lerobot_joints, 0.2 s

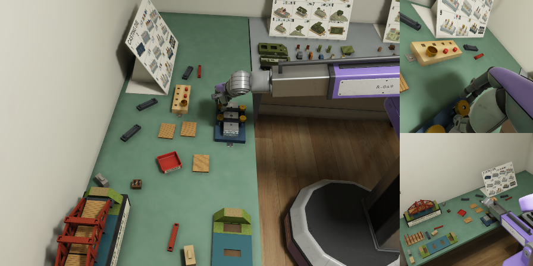R joints 4 79 152 -36 -65 75, 725 -143 78, 0 0 -100, 37 -93 0, 31, tips 15 25 122, 24 71 123, 6 71 123, -8 32 78, -18 32 70. Torso joints 702. Base. Camera 758 807 975, 3 -66 -75, -100 -7 2
{"j1.pos": 4.3, "j2.pos": 78.8, "j3.pos": 152.3, "j4.pos": -36.3, "j5.pos": -65.2, "j6.pos": 75.4, "grip.pos": 33, "thumb_x.pos": 15.3, "thumb_y.pos": 24.9, "thumb_z.pos": 122.0, "index_x.pos": 24.0, "index_y.pos": 70.6, "index_z.pos": 123.3, "middle_x.pos": 6.3, "middle_y.pos": 70.6, "middle_z.pos": 123.0, "ring_x.pos": -8.3, "ring_y.pos": 31.7, "ring_z.pos": 78.3, "little_x.pos": -18.2, "little_y.pos": 32.3, "little_z.pos": 70.3, "t1.pos": 701.6, "forward.pos": 0.0, "left.pos": 0.0, "turn_left.pos": 0.0}

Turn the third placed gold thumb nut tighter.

{"j1.pos": 4.3, "j2.pos": 78.8, "j3.pos": 152.2, "j4.pos": -36.3, "j5.pos": -65.2, "j6.pos": 75.5, "grip.pos": 24, "thumb_x.pos": 15.3, "thumb_y.pos": 29.9, "thumb_z.pos": 122.0, "index_x.pos": 24.0, "index_y.pos": 64.1, "index_z.pos": 123.3, "middle_x.pos": 6.3, "middle_y.pos": 65.1, "middle_z.pos": 123.0, "ring_x.pos": -8.3, "ring_y.pos": 31.7, "ring_z.pos": 78.1, "little_x.pos": -17.8, "little_y.pos": 32.6, "little_z.pos": 70.1, "t1.pos": 701.6, "forward.pos": 0.0, "left.pos": 0.0, "turn_left.pos": 0.0}
